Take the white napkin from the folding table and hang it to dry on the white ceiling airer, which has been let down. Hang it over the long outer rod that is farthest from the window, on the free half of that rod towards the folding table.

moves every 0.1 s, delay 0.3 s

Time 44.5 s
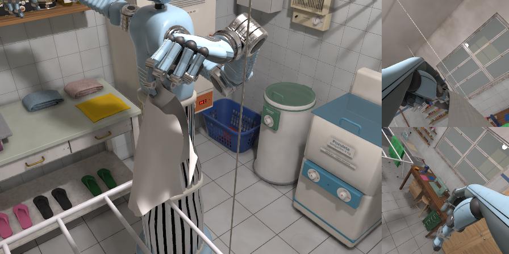C534 R351584566500600500462500408069t516546628i524632628m507632627r489633622l473636606e363586658 L482569386457577452549564559000t518420626i519404628m507430581r490436558l478437551e522609482

hold
hold
hold
hold
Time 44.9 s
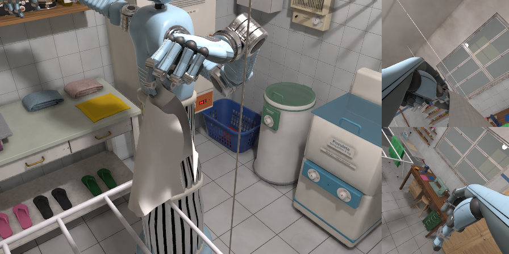C534 R351584566500600500462500408069t516546628i524632628m507632627r489633622l473636606e363586658 L482569386457577452549564559000t518420626i519404628m507430581r490436558l478437551e522609482

hold
hold
hold
hold
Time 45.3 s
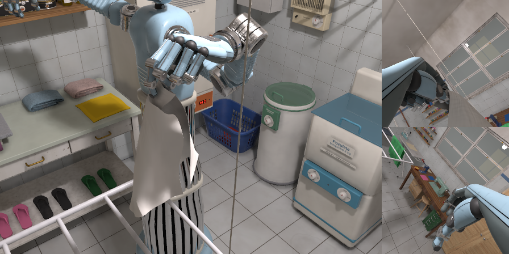C534 R351584566500600500462500408069t516546628i524632628m507632627r489633622l473636606e363586658 L482569386457577452549564559000t518420626i519404628m507430581r490436558l478437551e522609482

hold
hold
hold
hold
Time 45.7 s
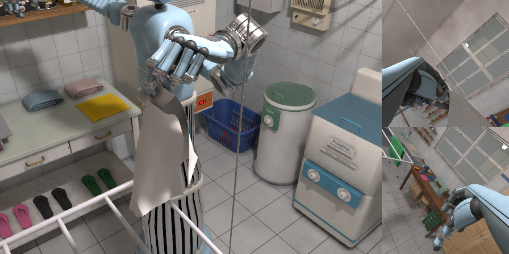C534 R351584566500600500462500408069t516546628i524632628m507632627r489633622l473636606e363586658 L482569386457577452549564559000t518420626i519404628m507430581r490436558l478437551e522609482

hold
hold
hold
hold
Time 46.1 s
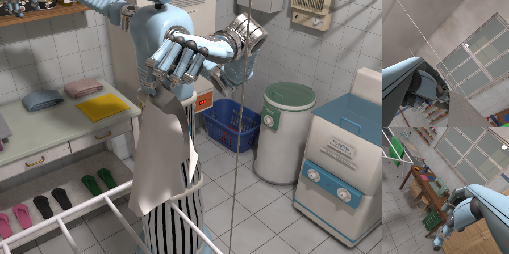C534 R351584566500600500462500408069t516546628i524632628m507632627r489633622l473636606e363586658 L482569386457577452549564559000t518420626i519404628m507430581r490436558l478437551e522609482

hold
hold
L500507505499499499500
L499515509498497498500
L500523512497496497500
